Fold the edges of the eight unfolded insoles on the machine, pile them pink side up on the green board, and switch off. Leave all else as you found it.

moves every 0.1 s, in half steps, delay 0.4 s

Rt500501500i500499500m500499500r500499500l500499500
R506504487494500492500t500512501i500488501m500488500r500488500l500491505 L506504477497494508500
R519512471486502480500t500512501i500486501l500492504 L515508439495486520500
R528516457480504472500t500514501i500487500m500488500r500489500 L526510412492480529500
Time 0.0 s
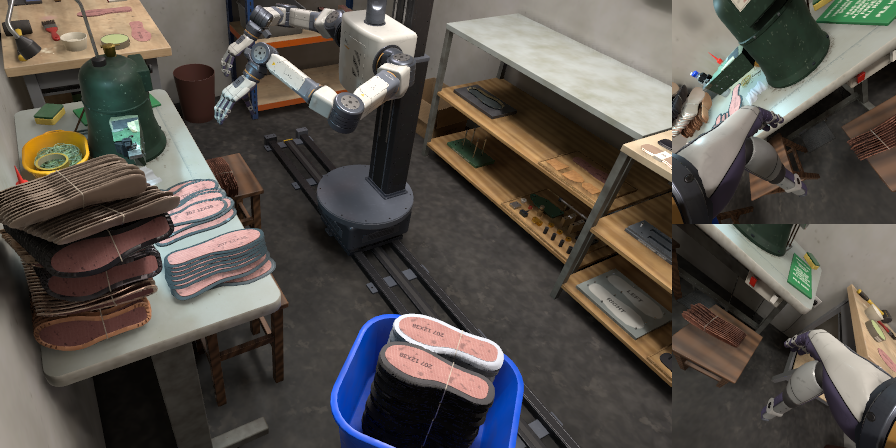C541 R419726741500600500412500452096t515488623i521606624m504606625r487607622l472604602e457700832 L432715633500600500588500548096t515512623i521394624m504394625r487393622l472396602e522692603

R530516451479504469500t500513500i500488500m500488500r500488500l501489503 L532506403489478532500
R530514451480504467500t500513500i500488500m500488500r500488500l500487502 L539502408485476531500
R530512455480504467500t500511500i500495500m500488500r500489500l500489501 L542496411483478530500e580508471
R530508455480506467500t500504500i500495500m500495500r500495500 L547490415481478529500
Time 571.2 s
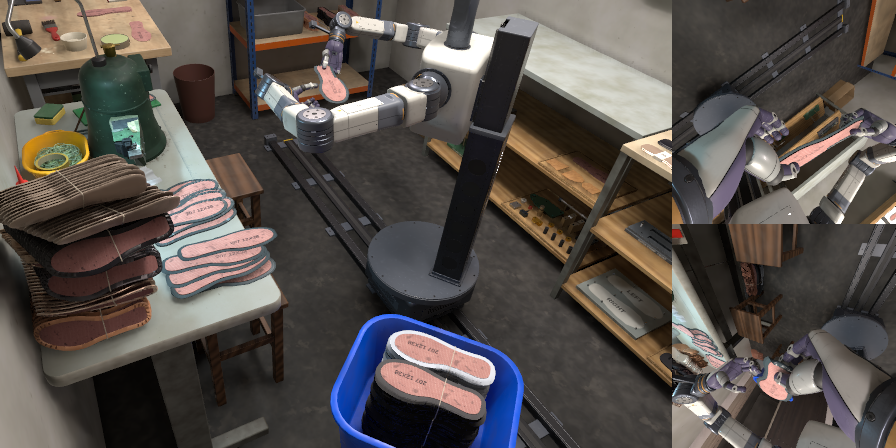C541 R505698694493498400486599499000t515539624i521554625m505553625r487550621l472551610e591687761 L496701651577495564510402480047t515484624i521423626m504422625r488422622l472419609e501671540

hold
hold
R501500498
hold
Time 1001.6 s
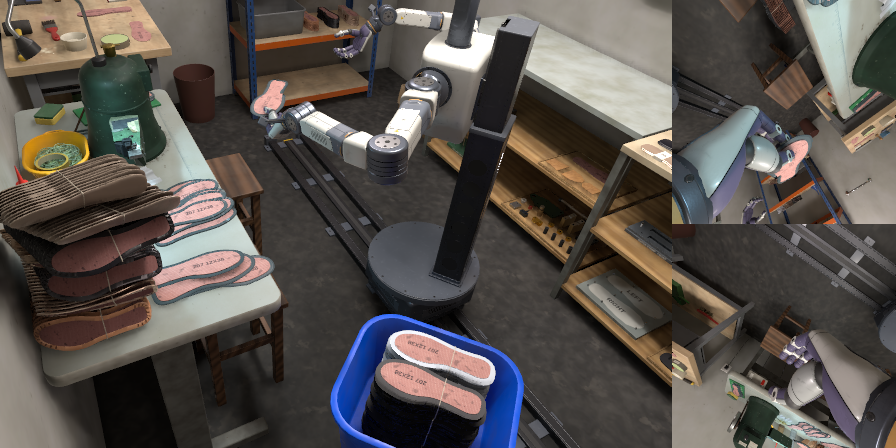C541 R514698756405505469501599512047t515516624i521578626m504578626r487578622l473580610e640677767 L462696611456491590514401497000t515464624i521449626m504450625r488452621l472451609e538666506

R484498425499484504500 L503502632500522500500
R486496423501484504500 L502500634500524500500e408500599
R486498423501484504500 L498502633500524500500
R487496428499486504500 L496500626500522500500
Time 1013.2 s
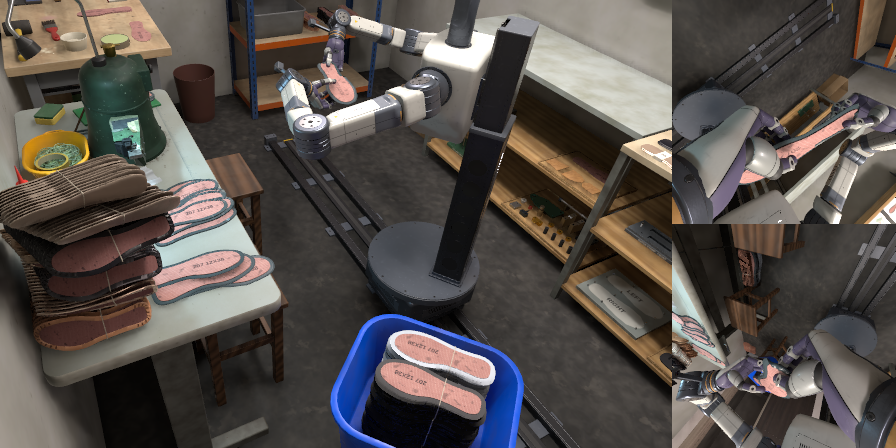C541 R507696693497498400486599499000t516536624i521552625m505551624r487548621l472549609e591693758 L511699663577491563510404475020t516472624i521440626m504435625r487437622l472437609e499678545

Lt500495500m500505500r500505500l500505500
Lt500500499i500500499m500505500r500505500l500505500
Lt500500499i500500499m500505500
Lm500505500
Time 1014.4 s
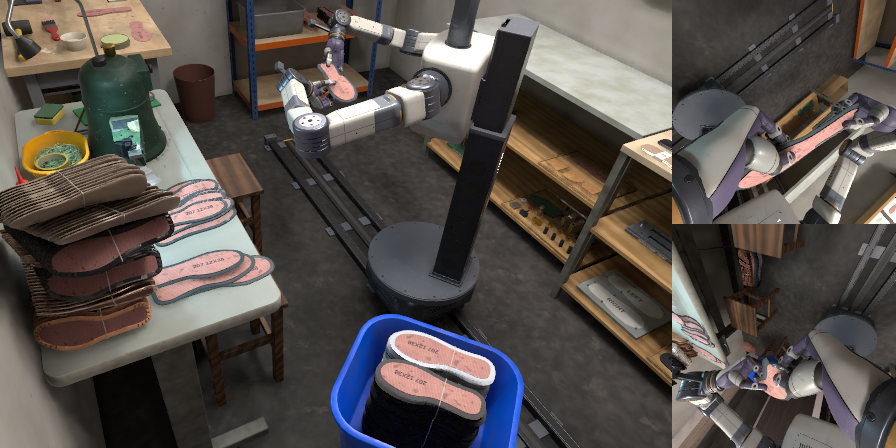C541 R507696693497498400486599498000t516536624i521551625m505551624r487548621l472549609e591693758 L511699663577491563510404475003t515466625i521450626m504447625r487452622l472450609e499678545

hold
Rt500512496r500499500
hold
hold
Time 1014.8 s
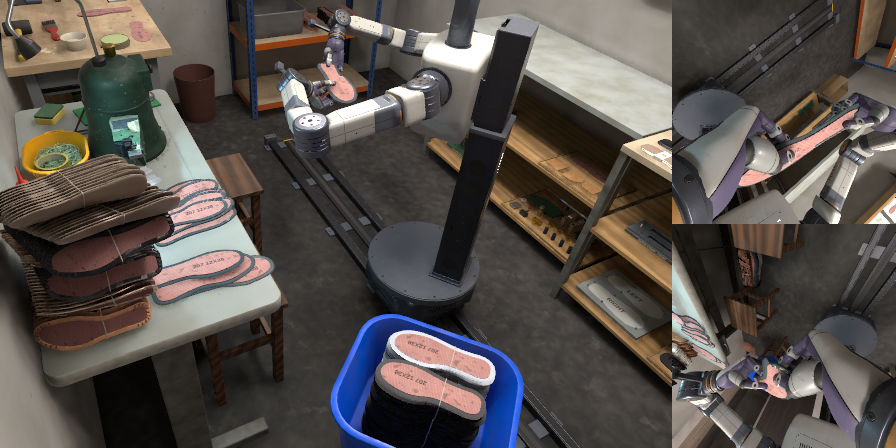C541 R507696693497498400486599498000t516536624i521551625m505551624r487548621l472549609e591693758 L511699663577491563510404475000t515464624i521449626m504449624r487453622l472451609e499678545

hold
hold
hold
Rr501498499
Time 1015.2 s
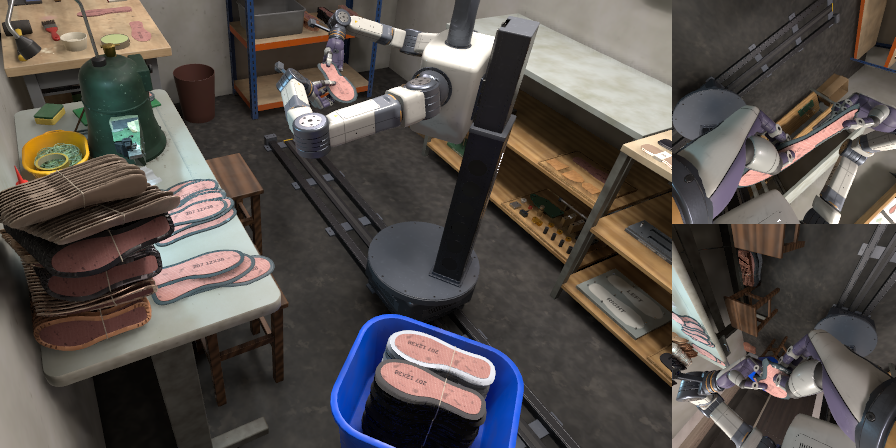C541 R507696693497498400486599498000t515536624i521551625m505551624r487548622l472549609e591693758 L511699663577491563510404475000t515465624i522450626m504449624r487453622l472451609e499678545

Rt500506498i500496498m500499499r500499500
Rt499500500i500499500m500499500r499500500
Rt500498500i500502500m500502500r500502500l500502500
Rt500497500i500505500m500505500r500504500l499505500
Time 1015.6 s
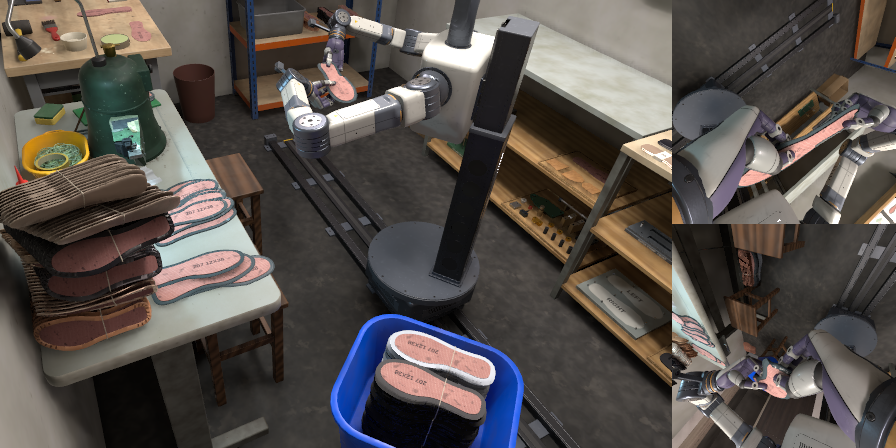C541 R507696693497498400486599498000t515536624i521551625m505551624r487548622l472549609e591693758 L511699663577491563510404475000t515465624i522450626m504449624r487453622l472451609e499678545

Rt500491499i500513500m500512500r500515500l499512500 Lr501502499
Rt500476499i500522500m500523501r499529500l499526501
Rt500481500i500517501r500525500l500523501
Rt500491500i500513500m500514501r501514499l501515500
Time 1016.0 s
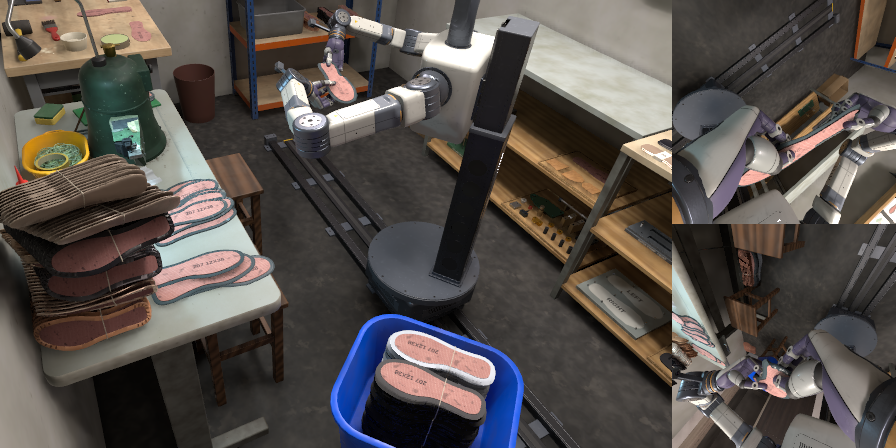C541 R507696693497498400486599498002t515534625i521552625m505551624r487549622l472550609e591693758 L511699663577491563510404475000t515465624i522450626m504449624r487453622l472451609e499678545

Rl502507499
Rt500502500r501501500
hold
hold
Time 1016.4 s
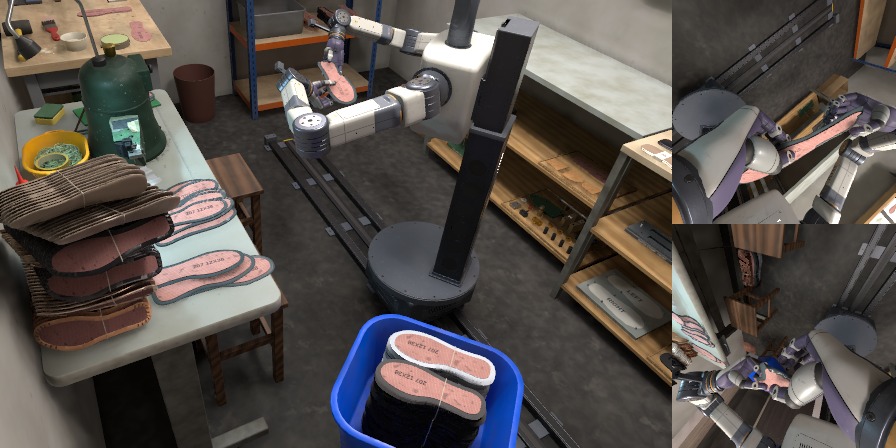C541 R507696693497498400486599498042t515515624i521572625m505572625r486574622l471573610e591693758 L511699663577491563510404475000t515465624i522450626m504449624r488453622l472451609e499678545

hold
hold
R500500513
R501500534
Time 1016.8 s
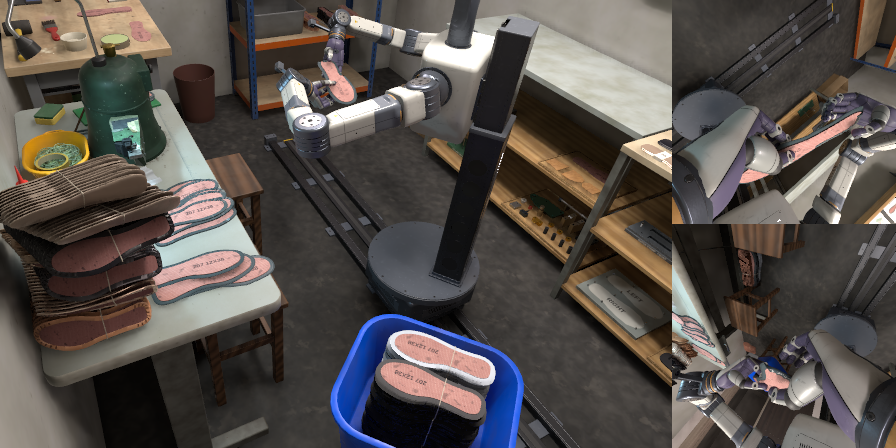C541 R507696693497498400486599498047t515515624i521577625m505577625r488578622l473580609e591693758 L511699663577491563510404475000t515465624i522450626m504449624r488453622l472451609e499678545

R501502551
R502502560
R501502558 L492496487500488500500
R501500558 L475488462498466499500
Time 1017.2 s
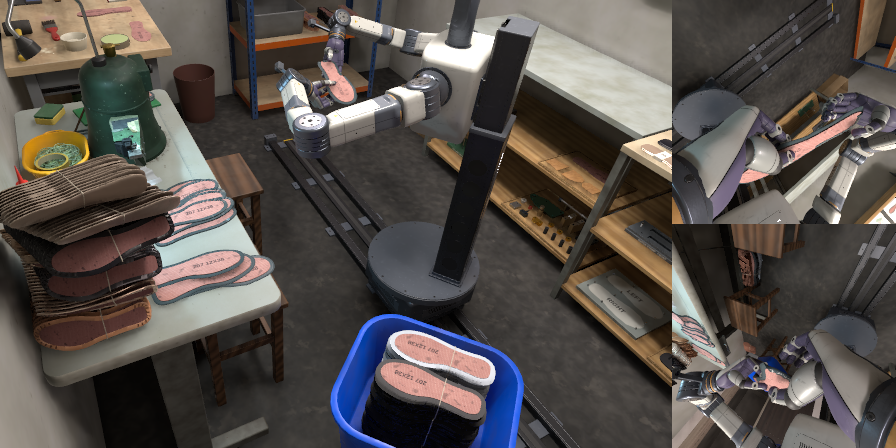C541 R507696694497498400486599498047t515515624i521577625m505577625r488579622l473580609e591693758 L511699663577491563510404475000t515465624i522450626m504449624r488453622l472451609e499678545

R502498543 L460482439498448499500
R503498522 L451482428498442499500
L442484423499440497500
L433486418499440497500
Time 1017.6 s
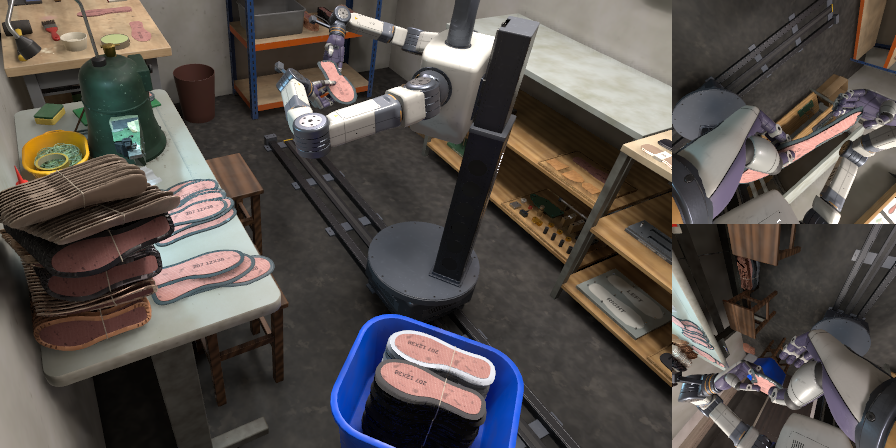C541 R507696705497498400486599498047t515515624i521577625m505577625r488578622l473580609e593692759 L511699662575491565510404475000t515465624i522450626m504449624r488453622l472451609e500678544

L426486415499442497500
L419488410499442497500
L417490405499442497500
L415492403499444497500
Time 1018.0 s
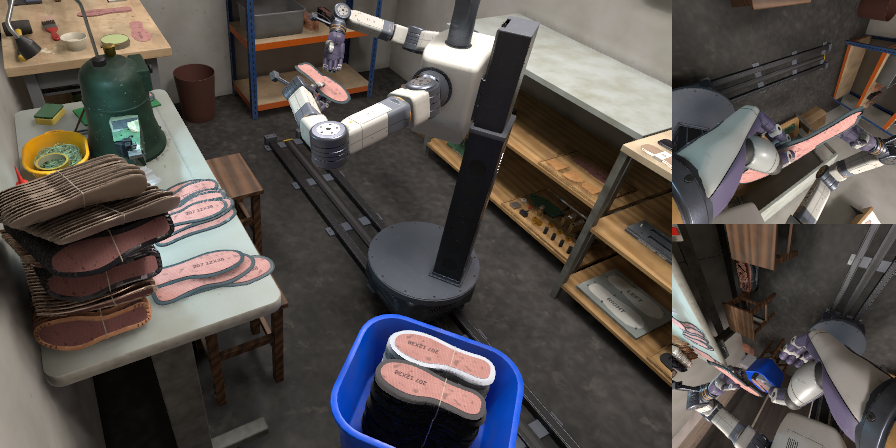C541 R507696710497498400486599498047t515515624i521577625m505577625r488578622l473580609e594691760 L498696648541492591518403483000t515465624i522450626m504449624r488453622l472451609e516671521

L415494403499446497500
L415494403499448497500
L416496401499448497500
L415498398499448497500
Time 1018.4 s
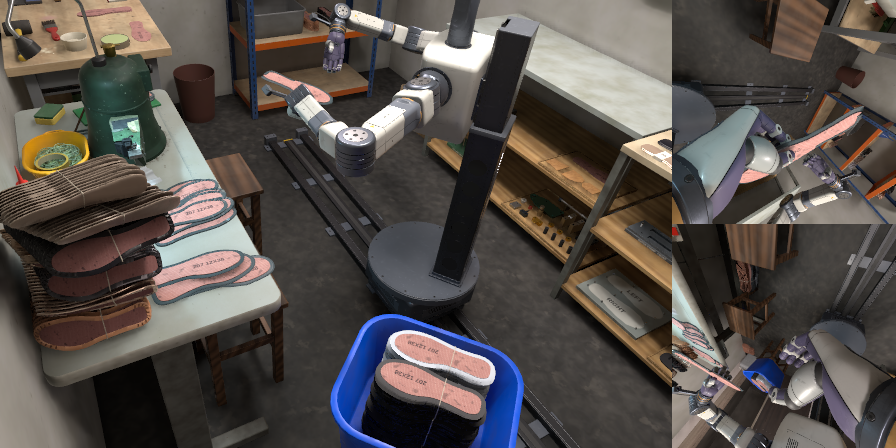C541 R507696710497498400486599498047t515515624i521577625m505577625r488578622l473580609e594691760 L480693630502493600522403492000t515465624i522450626m504449624r488453622l472451609e531667509

L417500397501450498500e529496485
L419500398501452498500e522500491
L421500398501452498500
L422502395499452497500
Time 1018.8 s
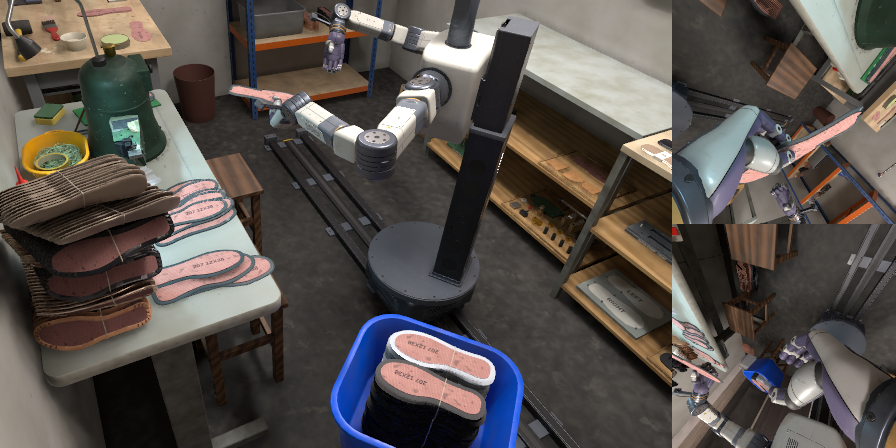C541 R507696710497498400486599498047t515515624i521577625m505577625r488578622l473580609e594691760 L462692610466494594521402501000t515465624i522450626m504449624r488453622l472451609e541664505

L423504393499452497500
L423504393501450498500
L426506396501450498500
L429506395501452498500
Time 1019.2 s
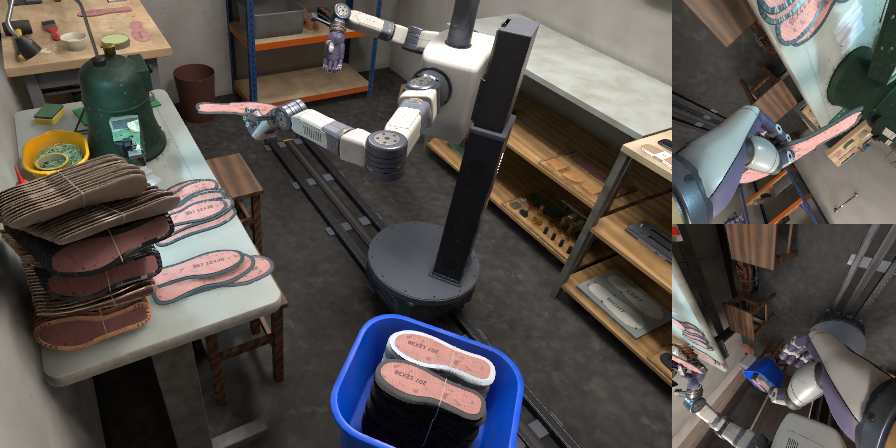C541 R507696710497498400486599499047t515515624i521577625m505577625r488579622l473580609e594691760 L447692591440494580519402507000t515465624i522450626m504449624r488453622l472451609e544664504

L429506393501450498500
L429508393501450498500t502488496r500503498
L429510393503448499500
L428512390503446499500
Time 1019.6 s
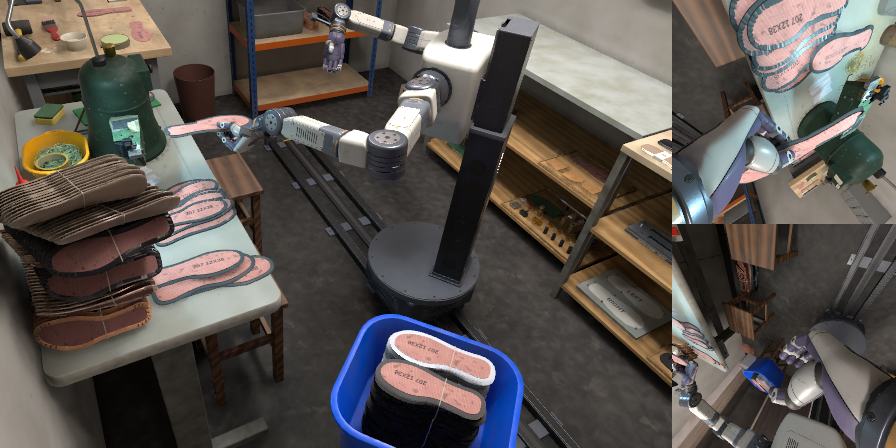C541 R507696710497498400486599499047t515515624i521577625m505577625r488578622l473580609e594691760 L430693569417495556514402512000t515465624i522450626m504449624r488453622l472451609e543663504

L431514389503444499500
L432516392501444498500
L447514416501454498500
L471508456501474498500
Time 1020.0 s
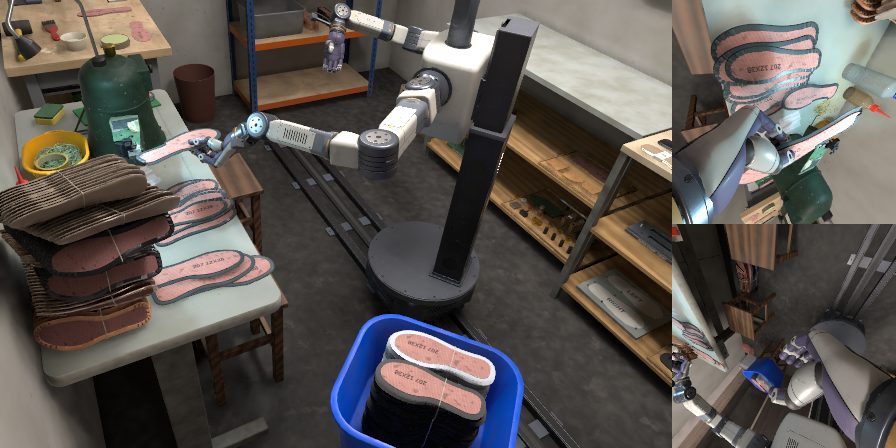C541 R507696710497498400486599499047t515515624i521577625m505577625r488578622l473580609e594691760 L414695543402495521508401515000t516465624i522450626m504449624r487454621l472451609e536665507

L491502488
L500498500500498500500
L501500503
hold
